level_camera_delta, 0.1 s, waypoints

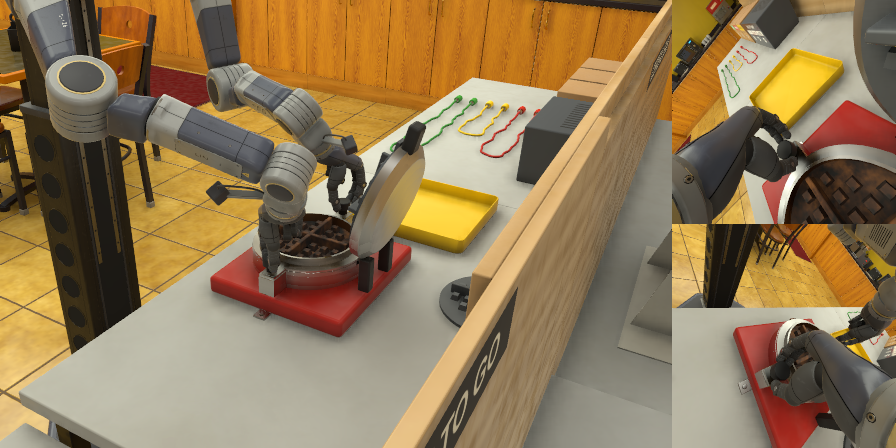R -93 583 963, 0 100 0, -18 0 98, 29, tips 16 26 124, 25 69 125, 6 70 125, -10 43 56, -22 41 51. L 31 581 1186, 0 100 0, -69 0 -72, 29, tips 17 -25 124, 24 -70 125, 6 -69 125, -10 -42 56, -22 -42 50. Base. Camera 1484, 1 47 88, 100 -3 0

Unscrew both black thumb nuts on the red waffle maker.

R498499500500578499505t500497500i499501500m500501500r500500500l501499501 L496500501499578500504t500502500i500498500m500499500r500500500l500500500 B499500500
